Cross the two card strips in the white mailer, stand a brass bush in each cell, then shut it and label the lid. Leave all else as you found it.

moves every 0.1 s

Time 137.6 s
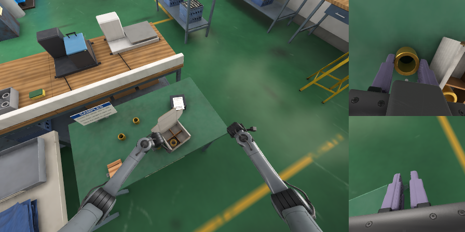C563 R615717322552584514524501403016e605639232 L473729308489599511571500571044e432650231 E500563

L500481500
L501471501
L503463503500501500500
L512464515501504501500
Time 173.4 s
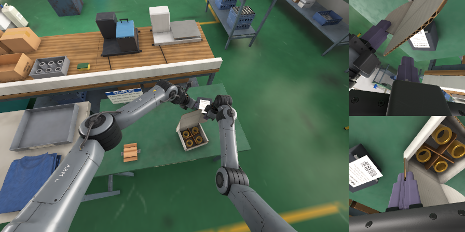C563 R555695345482598508460500408002e557640251 L535672355555580525432525569000e448597285 E500563

hold
L503500490
L507501481
L508504476499500499500
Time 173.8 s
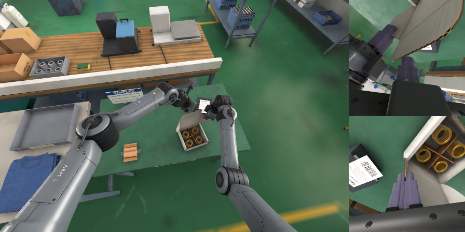C563 R555695345482598508461500408002e557640251 L537672350555580525432525569000e446598285 E500563

L509507475498500498500
L508513477497499498500
L510520477496499499500
L511523480497500499500
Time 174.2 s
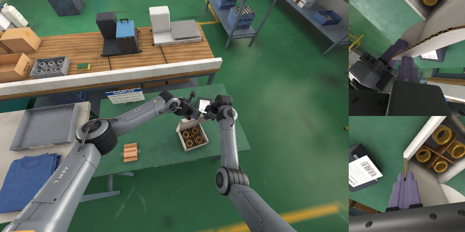C563 R555695345481598508461500408002e557640251 L540677342556579523432529567000e443603283 E500563

L512523484497500498500
L507523491497500498500
L504521497497500498500
L501514500
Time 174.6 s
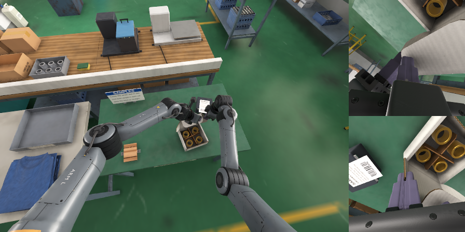C563 R555695345481598508461500408002e557640251 L543685338558579520432533566000e446607281 E500563

hold
hold
hold
R500500500500500500512 L501498498
L501493497500501501500
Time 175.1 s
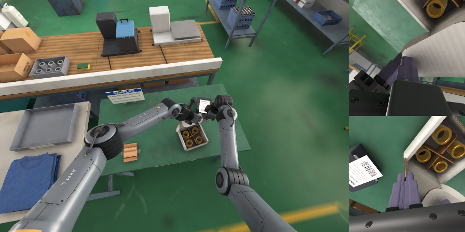C563 R555695345481598508461500408002e557640251 L543686338559578520432534566000e446608280 E500563

L499485500501501501500
L497479505502500501500
L493477511502500501500
L490478514501501501500
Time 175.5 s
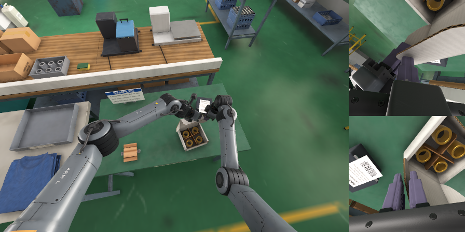C563 R555695345482598508461500408014e557640251 L542678340558579521432531567000e443604282 E500563

R501498500 L481484512501502503500
R501494499 L471492507501504505500
R502483498 L464500501501506506500
R504474500501497499533 L461506497501507507500
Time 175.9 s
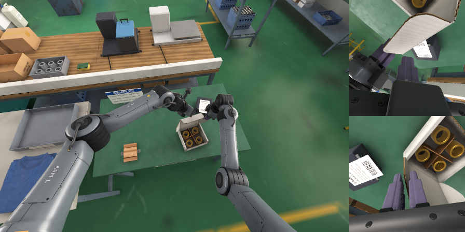C563 R555693345482598508461500408014e556640251 L532673343554582520434527570000e436598284 E500563

R505479511503486498500 L461512494501507508500
R505491522506474497500 L462519491500507509500
R504501526508468497500 L465524490500506510500
R501508523508466497500e511486518 L468528488500506510500
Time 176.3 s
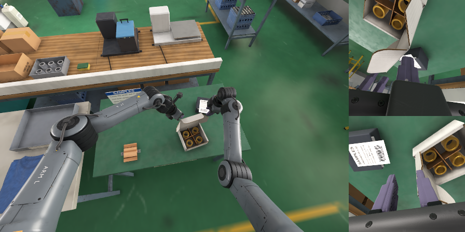C563 R557686351483598509487507401035e559635258 L515680340545588516439518577000e428597284 E500563

R499512517508466497500 L472531486499506509500
R497515513509466498500 L473532486499505509500
R497516508508466499500 L478529487499504508500
R497517504507468499500 L483524489499503507500
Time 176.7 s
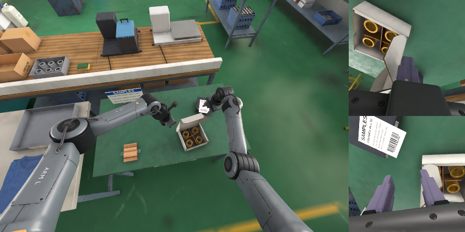C563 R556693359480597512545520413047e564630264 L501695334532594511444510582000e426600282 E500563

R496513502506475499500 L488517493500502505500
R498509501504484500500 L493510496500501503500
R499504501502492500500 L496505498
R500501500
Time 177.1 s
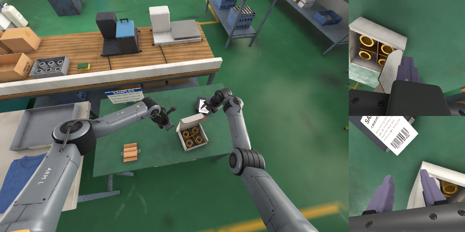C563 R555697359478597512567524430047e568627267 L498700331528595510445507583000e426601282 E500563

hold
hold
R499500493 L506500496
R497500486 L512500492
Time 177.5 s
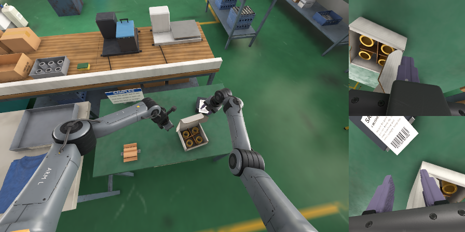C563 R555697358478597512567524430047e567629265 L499700331528596510445507583000e427602282 E500563

R497503480499500500500 L514501487
R498504479 L515502486
R498505479498500500500 L515504486500501500500
R498507479497500500500 L515505485499501500500
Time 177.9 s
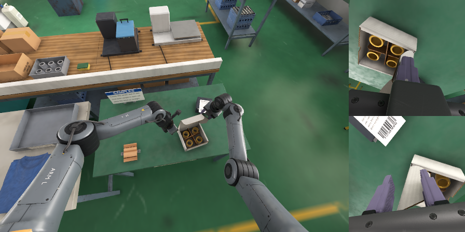C563 R554698349478597511567523430047e564636257 L505701325528596510446507584000e429603282 E500563

R498508480497499500500 L516507487
R496508480 L518507490499500500500
R492507481498500500500 L520506494
R488508484497500500500 L519505497
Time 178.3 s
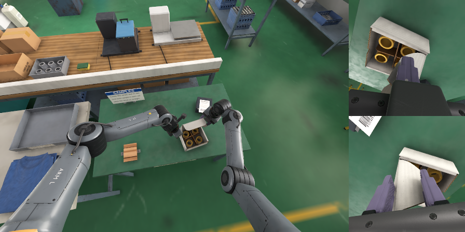C563 R553701342478597508568521430047e561641251 L511703321528596509446508584000e435606281 E500563

R491511486496499500500 L515508495
R497516486495499501500 L510512491499500500500
R502520487494499501500 L504517489498501500500
R505522489494499500500 L501518491
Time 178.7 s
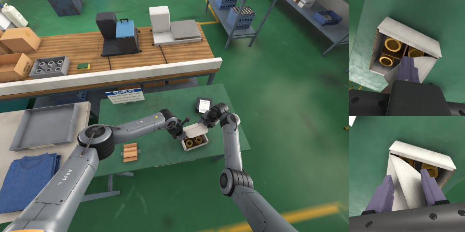C563 R551707335477597501568517429048e561641250 L517709317527596507446509584000e440609280 E500563

R505521493494499499500e507497504 L498517494499500499500
R504518495495499499500 L498515495
R503511497 L499508497499500500500
hold
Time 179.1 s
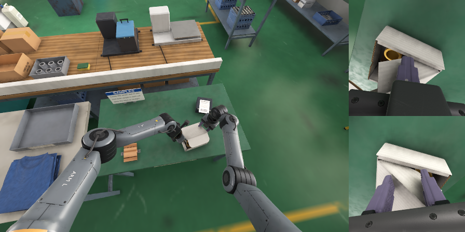C563 R552713334477597495569512429048e563640252 L516715315528596505446511584000e441612278 E500563

L501500500
hold
L500499500500500500540
L494496497500500499540
L488490495500501499540
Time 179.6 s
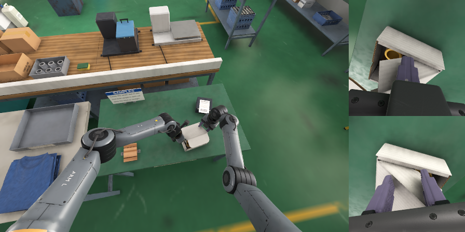C563 R552713334478597495569512429048e563640252 L515714315528596505447511584000e439611278 E500563

R500502499 L493476496497505496540
R500502499499500500500 L505462498494509492540
L522456503494511489540
L536460506496511487540
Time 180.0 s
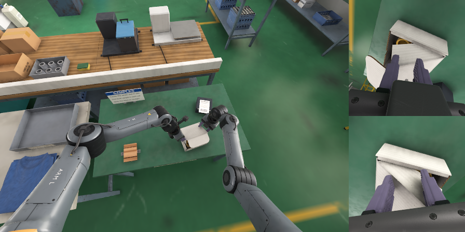C563 R553714333477597495569512429048e563640252 L518700314538592496458521588036e434605281 E500563

L547476507500507488536
L547494507503502490500
L536508503504500493500
L520515500503499496500
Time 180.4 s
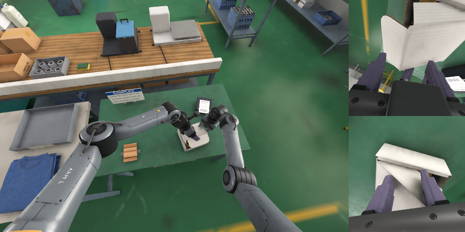C563 R552714333477597494570512429048e563640252 L537695317551586495468525591072e444606281 E500563

L508517497
L502516496501500499500
R500501499 L501512497505500501500
R500500500 L501509496510500504493
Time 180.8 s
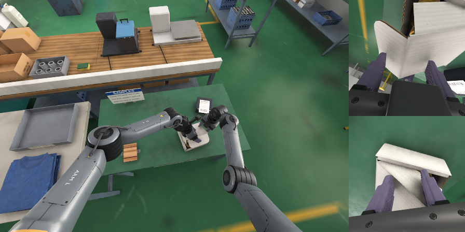C563 R552714333477597495569512429048e563640252 L539701316553585497468523592072e446609279 E500563

R501498500 L501509497513500505500
R502496500 L500510497515500505487
R502494501 L499510498516500506500
R502493501 L499509499516500506487
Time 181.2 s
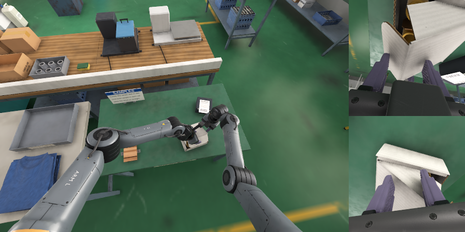C563 R553712334478597494570512429047e563640252 L539705315545587518467498594059e445611279 E500563

R504492502 L500509500516500506500
R505493502500500499500 L500509500516499505490
R506496502 L499508501516499505492
R506501502501499499500 L499508501515500506497
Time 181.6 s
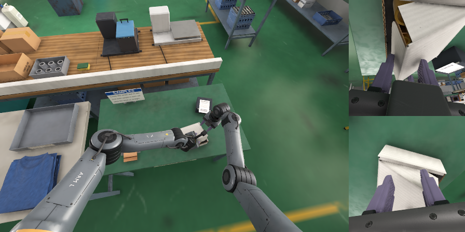C563 R555709334478597494570511429047e563640253 L539709314538584539467472590044e446613277 E500563

R504503501 L499508501513500505500
R502504501500500499500 L499508501510500504500
L500508500508500503500
R500501501 L501507499506500502511
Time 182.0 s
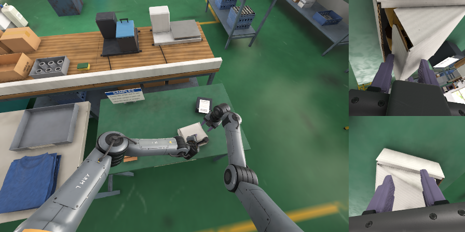C563 R556711334480598495570511430047e565639253 L539712314533579551470457585045e450615276 E500563

R501501501 L501508496500500500500
L502508493493500498516
L502507493488500496500
L501506496486500495508
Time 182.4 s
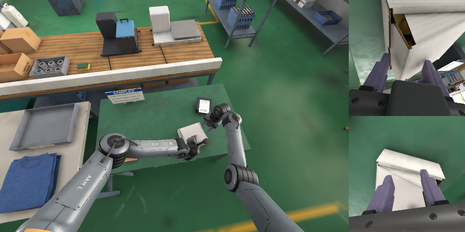C563 R557711335480598495570511429047e565639253 L540715312535581547469463588059e450616275 E500563

L501507497484500494500
L501508497484500494500
L501510497486500495500
L501511498490500497500
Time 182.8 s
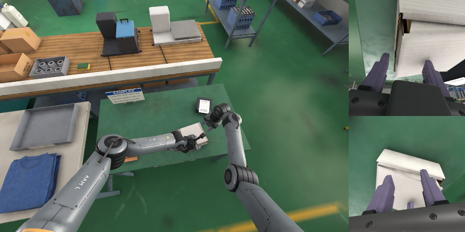C563 R557711335480598495570511429047e565639253 L541718311541586530467484593061e449618274 E500563

L501510498494500498500
L501508499496500499500
hold
hold
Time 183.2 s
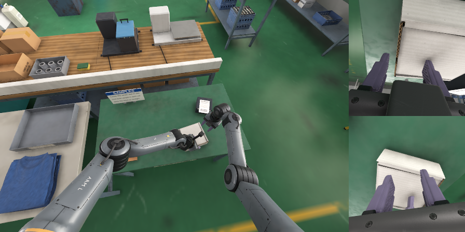C563 R557711335480598495570511429047e565639253 L541721311544587522467493594062e451619273 E500563

hold
R497500502504501501500 L501494499
R494500506508503502500 L501486499
R490501510511504503500 L500478500
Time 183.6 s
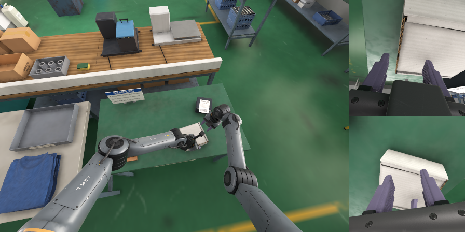C563 R555711336478598501568516429047e564641251 L541719310544587522467493594061e450618274 E500563

R487499514514505504500 L497473501499500500500
R486499515516506505500 L490473503496500500500
R487499514516506506500 L482479503493500500500
R489499512513504505500 L482488502493500500500
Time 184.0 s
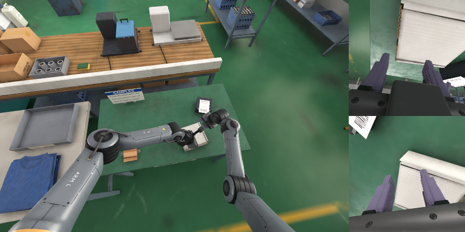C563 R550711342473594522562534429047e564645243 L538709311544588519466497594061e442612278 E500563

R492499508510503503500 L486495501494499500500
R497499504 L493498501
hold
hold
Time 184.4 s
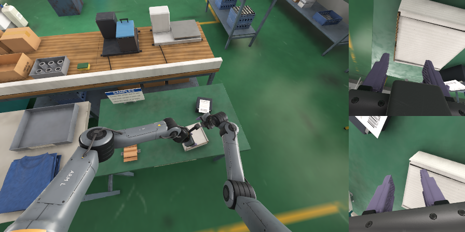C563 R548710344471590533558544431047e564647240 L533706311544589513466503594061e439611279 E500563

hold
B501499499
B505494489
L501500500 B512486473
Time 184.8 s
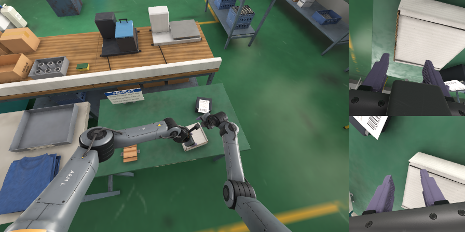C563 R547711344471590533557544431047e564647240 L532706311543589513466503594061e440610279 E500563

B517480462
B517480464
B511487477
hold
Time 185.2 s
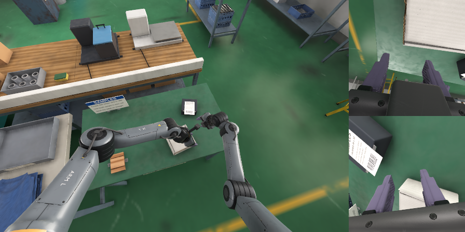C563 R549710345471590534558544431047e564647240 L534706312544589513466503594061e440611279 E500563

hold
hold
hold
hold
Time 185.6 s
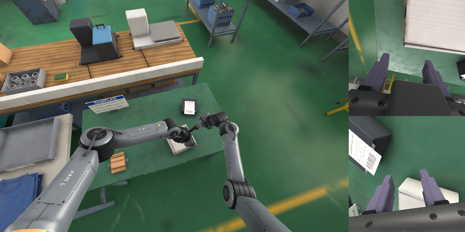C563 R548710345471590533558544431047e564647240 L533706311543589513466503594061e439611279 E500563

hold
hold
hold
hold
R500505500e500505500 L500505500e500505500
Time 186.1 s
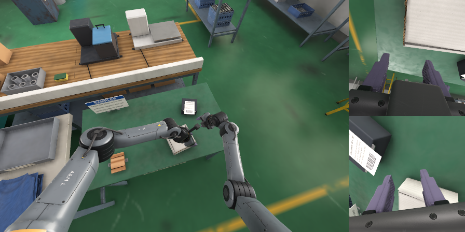C563 R548710345471590533558544431047e564647240 L533706311543589513466503594061e440611279 E500563

R500513500e500513500 L500513500e500513500
R500518499e500519500 L500518499e500518500
R500517500e500518500 L500517500e499518500
R500511500e500513500 L500511501e499512500
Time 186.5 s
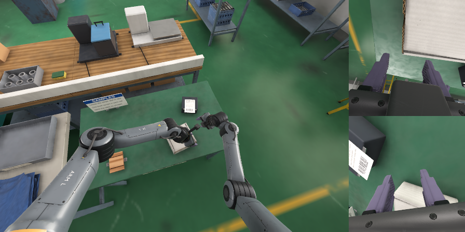C563 R548711344471590533558544431047e564648240 L533707311543589513466503594061e440612279 E500563

R500504501e500505500
hold
hold
hold
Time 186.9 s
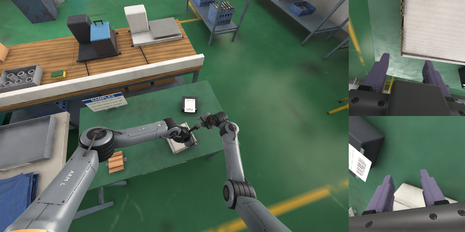C563 R548710345471590533558544431047e564647240 L533706311543589513466503594061e439610279 E500563

R498499502504502501479 L500501499
R496498505510505503500
R493498508517510505500
R490496512523513508500
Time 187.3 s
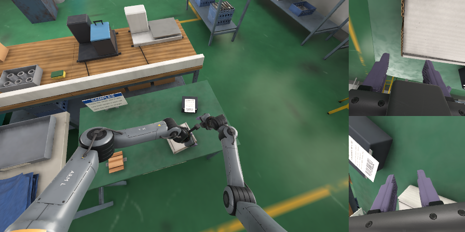C563 R546709347471582548550556434030e564650233 L533706311543589513466503594061e439611279 E500563

R489493513527513510500e487509467
R490492513528512512500e482506473
R490492510527510515500
R492492508524507517500
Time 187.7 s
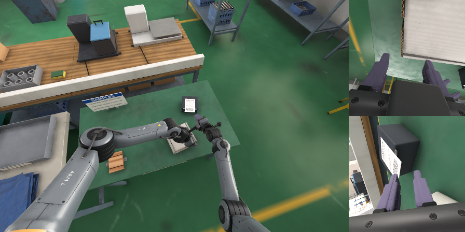C563 R542707352470555578530583453026e558652222 L533706311543589513466503594061e440611279 E500563

R494493505518503514500
R496494503512500510500
R498497502506499506500
hold
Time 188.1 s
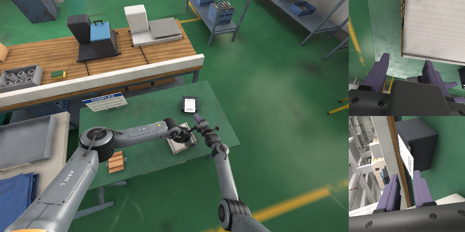C563 R539704354465528589510596474026e558652224 L533706311543589513466503594061e439611279 E500563

hold
hold
hold
R497504508
R493507516
